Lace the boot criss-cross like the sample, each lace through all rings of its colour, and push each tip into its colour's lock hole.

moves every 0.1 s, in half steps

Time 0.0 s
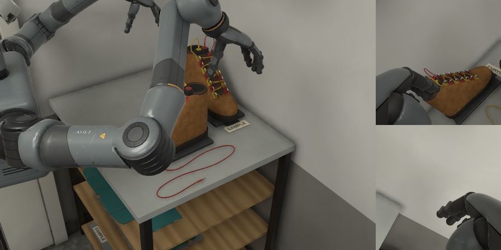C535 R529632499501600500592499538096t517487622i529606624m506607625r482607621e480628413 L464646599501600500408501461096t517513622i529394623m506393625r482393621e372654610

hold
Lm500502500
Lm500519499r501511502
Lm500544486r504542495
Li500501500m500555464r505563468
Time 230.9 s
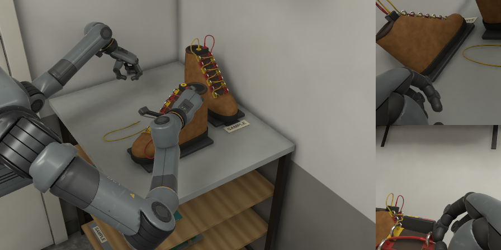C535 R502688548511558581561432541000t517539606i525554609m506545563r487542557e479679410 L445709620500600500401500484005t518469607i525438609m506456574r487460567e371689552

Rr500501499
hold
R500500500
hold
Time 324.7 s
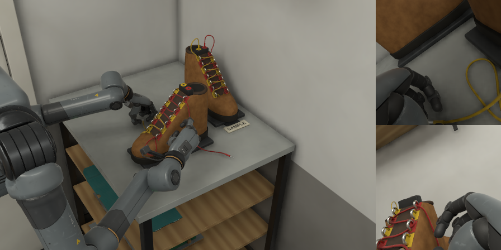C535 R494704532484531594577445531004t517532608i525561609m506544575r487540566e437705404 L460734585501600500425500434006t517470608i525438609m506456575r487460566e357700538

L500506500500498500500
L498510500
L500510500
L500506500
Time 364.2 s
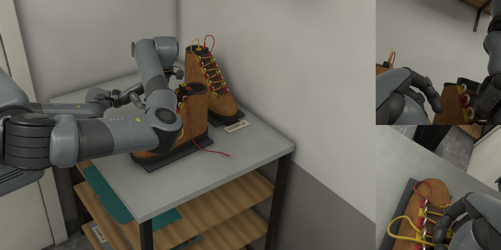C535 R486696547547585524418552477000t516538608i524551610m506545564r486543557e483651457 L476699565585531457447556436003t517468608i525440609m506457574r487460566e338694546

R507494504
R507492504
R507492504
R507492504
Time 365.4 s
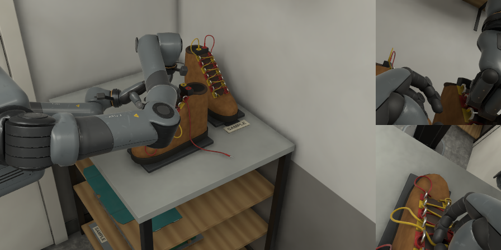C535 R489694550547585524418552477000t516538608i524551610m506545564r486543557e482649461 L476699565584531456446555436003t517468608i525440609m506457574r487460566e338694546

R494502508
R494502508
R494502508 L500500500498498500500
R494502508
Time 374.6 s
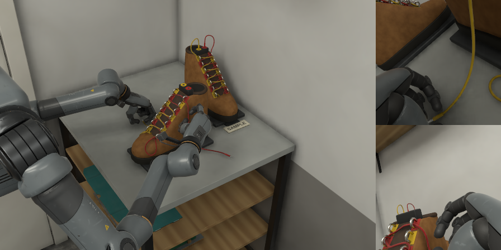C535 R501695537472533590574447542004t517532608i525560609m506544575r487540567e459695403 L458734585500600500413500451006t517469607i525438609m506456573r487460565e354698541

Lm500500501
L500500500r500500501
hold
hold
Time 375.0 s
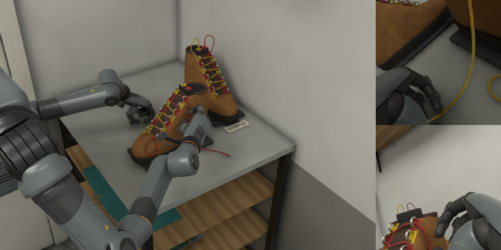C535 R501696537472533590574447542004t517532608i525560609m506544575r487540567e459695403 L458734584500600500413500451006t517470607i525438609m506456574r487460567e354698541

hold
hold
hold
hold
hold
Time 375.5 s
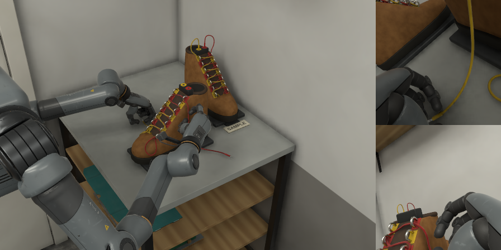C535 R501696537472533590574447542004t517532608i525560609m506544575r487540567e459695403 L458734585500600500413500451006t517470607i525438609m506456574r487460567e354698541

hold
L502500500500490500500
L504498501500476500500
L504498501500470500500
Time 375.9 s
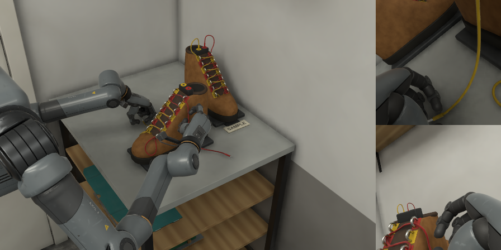C535 R501696537472533590574447542004t517532608i525560609m506544575r487540567e459695403 L459734585500600500419500441006t517470607i525438609m506456574r487460567e355699540

L504498501500470500500
L505498503500470500500
L505498503500470500500
L504500501500470502500
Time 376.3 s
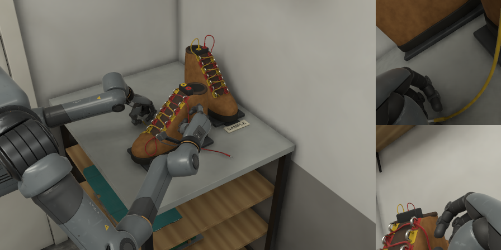C535 R501696537472533590574447542004t517532608i525560609m506544575r487540567e459695403 L460734585500600499435499424006t517470607i525438609m506456574r487460567e360701536

L504498501502472501500
L504500501502482500500
hold
L500508500500498500500
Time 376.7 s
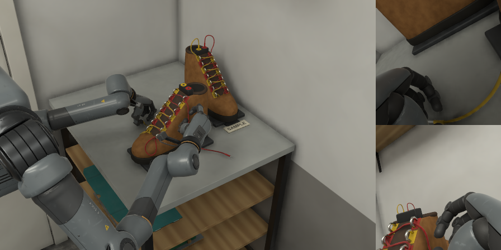C535 R501696537472533590574447542004t517532608i525560609m506544575r487540567e459695403 L461734585500600500444500417006t517470607i525438609m506456574r487460567e363701533

L498512500
L500510500
L500504500
L500502500
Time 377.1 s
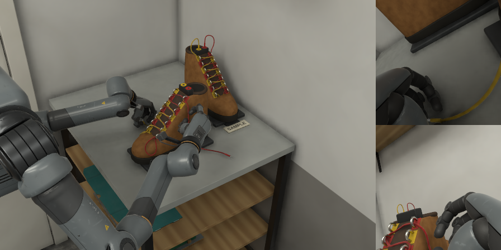C535 R501696537472533590574447542004t517532608i525560609m506544575r487540567e459695403 L461736585500600500444500417006t517470607i525438609m506456574r487460567e363702533

hold
hold
hold
L498500500500502500500
L498500500500504500500t501499500i500502500
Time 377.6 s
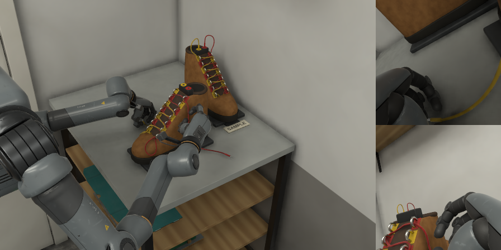C535 R501696537472533590574447542004t517532608i525560609m506544575r487540567e459695403 L460736585500600500443500418006t517470607i525438609m506456574r487460567e363702533

Lt500495500i499505500
hold
L500502500i500505500
Lt500498500i499505500
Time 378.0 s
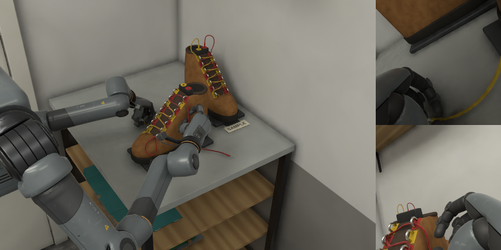C535 R501696537472533590574447542004t517532608i525560609m506544575r487540567e459695403 L460736585500600500443500418000t517465607i525444609m506456574r487460567e362702533

Lt500498500i499505500
Lt500497500i499505500
Lt500496500
Lt501500500i500501500
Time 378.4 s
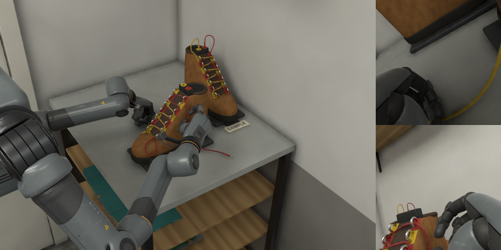C535 R501696537472533590573447542004t517532608i525560609m506544575r487540567e459695403 L460736585500600500443500418000t517463608i524448610m506456574r487460567e362702533

Lt501498499i500503498m500500499r500500499
Lt501496497i499505496m500500497r500500497
Lt501494497i499506496
Lt501493497i499507496m500500497r500500497
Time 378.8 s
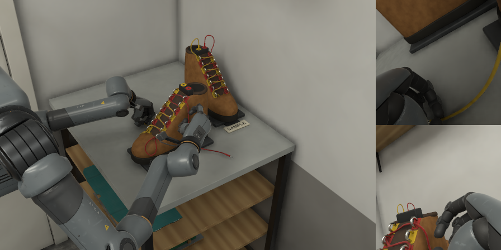C535 R501696537472533590574447542004t517532608i525560609m506544575r487540567e459695403 L460736585500600500443500418000t517462607i524448609m506456572r487460564e362702533

Lt501495498i499506497m500500497r500500497
Lt501497499i500504498m500500497r500500497
Lm500500497
hold
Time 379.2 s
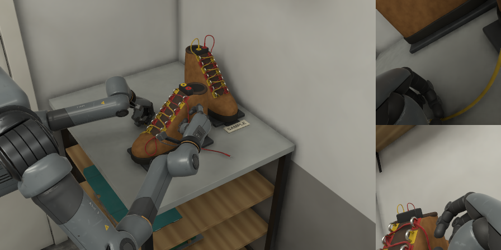C535 R501696537472533590574447542004t517532608i525560609m506544575r487540567e459695403 L460736585500600500443500418000t517462607i524449609m506456568r487460561e362702533

hold
hold
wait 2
L500494500500502500500
L502484501502506500500
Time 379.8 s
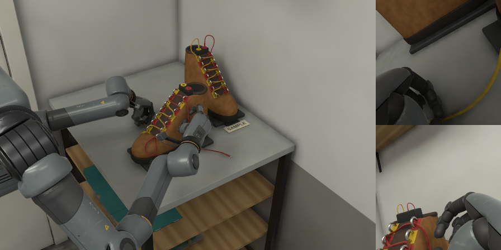C535 R501696537472533590574447542004t517532608i525560609m506544575r487540567e459695403 L460735585500600500441500419000t517462607i524448609m506456567r487460561e362702533

L511466503510518498500
L517452502518530498500
L523440503524544498500
L526434504529554501500
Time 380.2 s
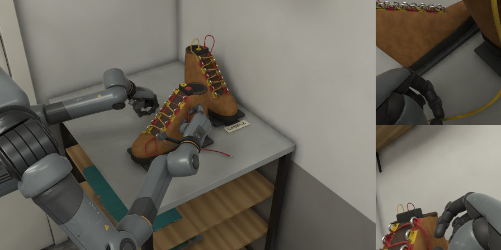C535 R501696537472533590574447542004t517532608i525560609m506544575r487540567e459695403 L465724587503599515422512438000t517462607i524448609m506456567r487460561e360700538

L527432502530558505500
L525434500529560507500
L520434497525562510500
L517436494519562512500
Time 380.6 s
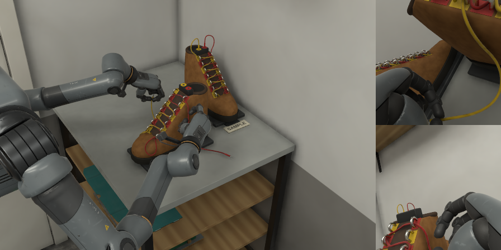C535 R501696537472533590574447542004t517532608i525560609m506544575r487540567e459695403 L470709587507594534402514483000t517462607i524448609m506456567r487460561e358692550

L514440488516564515500
L511446485514564515500
L508450482512564516500
L506456476513564518500
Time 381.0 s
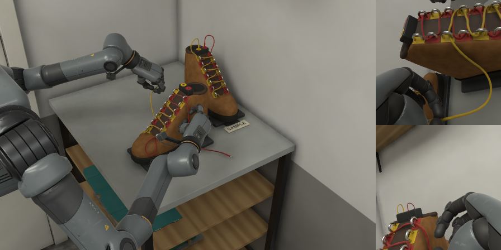C535 R501696537472533590574447542004t517532608i525560609m506544575r487540567e459695403 L472697583514591539405501532000t517462607i524448609m506456567r487460561e358680563

L506462472513564519500
L506468468515564519500
L506476466515562519500
L504480466515562519500
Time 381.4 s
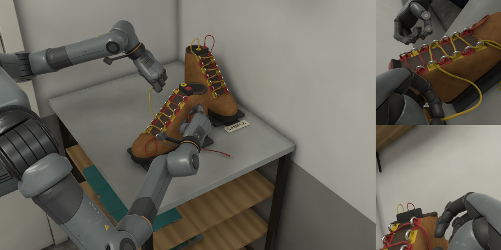C535 R501696537472533590574447542004t517532608i525560609m506544575r487540567e459695403 L474691576521588542432482571000t517462607i524448609m506456567r487460561e364670569

L506484464515562521500
L505488462515562521500
L505492462516562523500
L503494462518560522500
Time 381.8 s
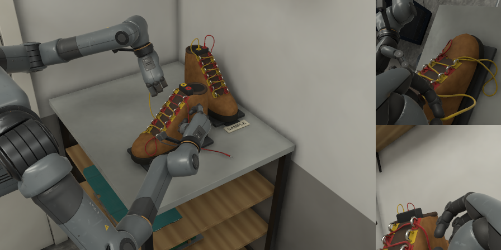C535 R501696537472533590574447542004t517532608i525560609m506544575r487540567e459695403 L475688568526587542476463590000t517462607i524448609m506456567r487460561e374662571

L504496464516560523500
L504498464514560525500
L506498464514558523500
L507500463512554522500
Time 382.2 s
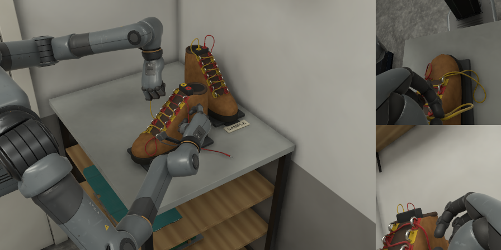C535 R501696537472533590574447542004t517532608i525560609m506544575r487540567e459695403 L476688560529587539524453585000t517462607i524448609m506456567r487460561e386656569

L515502461509540518500
L525506461505524511500
L534508463501510506500
L538508468500502502500
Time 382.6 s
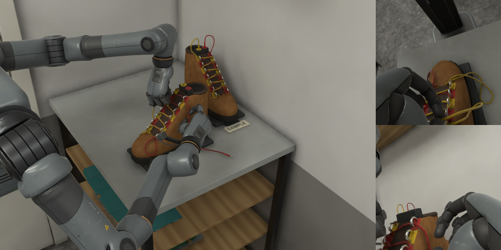C535 R501696537472533590574447542004t517532608i525560609m506544575r487540567e459695403 L483689551528588537541454578000t517462607i524448609m506456567r487460561e396653564

L534506477
L526502489
L514500499
L507498504
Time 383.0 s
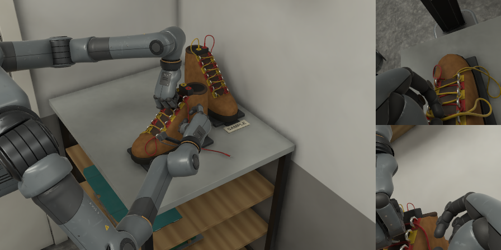C535 R501696537472533590574447542004t517532608i525560609m506544575r487540567e459695403 L487690550528588538541454578000t517462607i524448609m506456567r487460561e402651560

hold
hold
hold
hold
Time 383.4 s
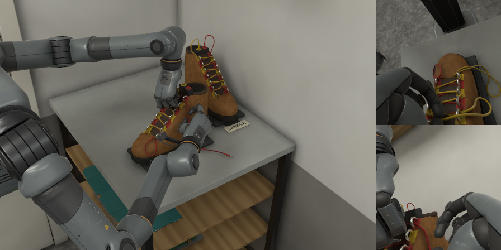C535 R501696537472533590574447542004t517532608i525560609m506544575r487540567e459695403 L488690550528588538541453578000t517462607i524448609m506456567r487460561e402651560

hold
hold
hold
hold
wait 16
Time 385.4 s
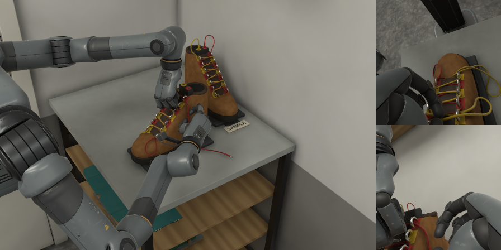C535 R501696537472533590574447542004t517532608i525560609m506544575r487540567e459695403 L488690550528588538541453578000t517462607i524448609m506456567r487460561e402651560

hold
hold
hold
hold
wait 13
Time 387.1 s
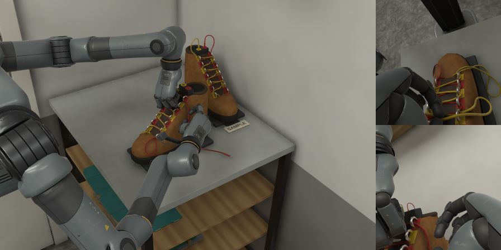C535 R501696537472533590574447542004t517532608i525560609m506544575r487540567e459695403 L488690550528588538541453578000t517462607i524448609m506456567r487460561e402651560

hold
hold
hold
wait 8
L500502502500502498500
